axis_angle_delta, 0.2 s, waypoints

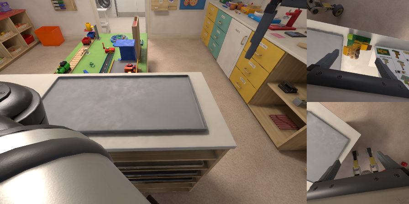R 403 8 317, 0 0 -100, 0 -100 0, 110. L -84 674 248, 0 0 -100, -64 77 0, 110. Base. Head 40 46. Camera 102 52 430, 53 45 -72, 64 -76 0

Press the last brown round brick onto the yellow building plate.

right position: 0.0 0.0 0.0
left position: 1.3 -1.5 1.0; rotation: 0.76 -0.50 -0.42 0.3
base: 0.0 0.0 0.0
head: -0.1 0.0
